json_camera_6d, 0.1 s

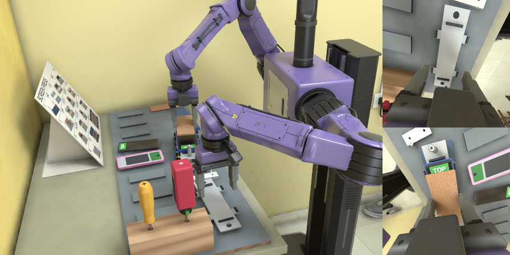R -20 -16 1227, 6 89 45, -100 8 -2, 55. L 67 154 969, 6 89 44, 96 -18 23, 78. Base. Camera 662, -6 -89 -45
{"right": {"position": [-0.020, -0.016, 1.227], "rotation": [0.050, 0.449, -0.892, -0.997, 0.077, -0.017], "gripper": 0.055}, "left": {"position": [0.067, 0.154, 0.969], "rotation": [-0.286, -0.409, 0.867, 0.956, -0.180, 0.230], "gripper": 0.078}, "base": [0.000, 0.000, 0.000]}

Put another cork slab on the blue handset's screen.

{"right": {"position": [-0.016, 0.012, 1.229], "rotation": [0.084, 0.439, -0.894, -0.995, 0.091, -0.048], "gripper": 0.051}, "left": {"position": [0.067, 0.154, 0.969], "rotation": [-0.286, -0.409, 0.867, 0.956, -0.180, 0.230], "gripper": 0.078}, "base": [0.000, 0.000, 0.000]}
